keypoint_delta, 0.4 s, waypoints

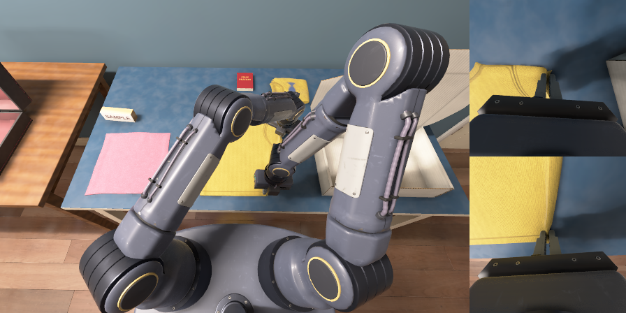R 111 722 275, -6 100 0, 100 6 -2, 6. L 187 720 520, 9 96 25, 87 5 -49, 6. Base. Head 0 60. Camera 736, 0 87 50, 100 0 0

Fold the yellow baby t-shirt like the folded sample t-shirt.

R497502500496499500505499500 L495504501505500498497500503 B500500500
